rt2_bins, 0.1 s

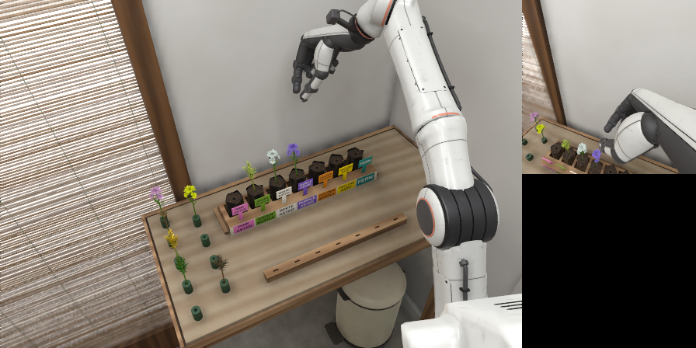R 723 19 373, -2 43 -90, 100 8 1, 4, tips 21 48 176, 23 85 178, 9 62 106, -14 57 94, -30 56 85. Base. Camera -80 356 918, 70 -19 -68, -33 -94 -8

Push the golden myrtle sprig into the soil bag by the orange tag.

0 122 145 131 129 129 127 248 128 128 128 128 128 128 128 128 128 128 128 128 128 128 128 128 128 128
